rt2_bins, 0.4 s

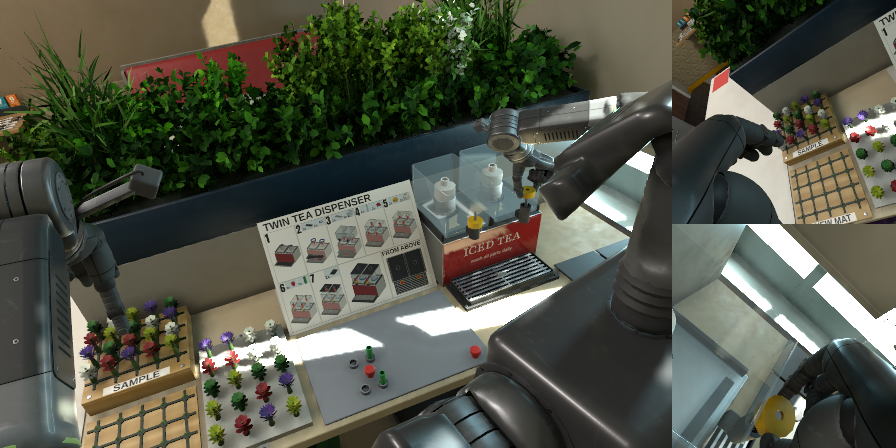R 472 -439 1056, 0 -1 -100, -11 -99 1, 17, tips 15 24 124, 16 68 125, 7 45 63, -10 42 56, -22 42 51. L 377 463 1313, 0 0 -100, -100 0 0, 96, tips 15 12 123, 21 -106 124, 4 -106 125, -13 -107 122, -28 -104 102. Base. Camera -143 393 1670, 74 -36 -56, -51 -85 -13

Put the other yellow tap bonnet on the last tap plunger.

0 128 129 121 128 128 128 250 128 128 128 128 128 128 128 128 128 128 128 128 128 128 128 128 128 128 128 128 128 0 128 128 128 128 128 128 128 128 128 128 128 128 128 128 128 128 128 128
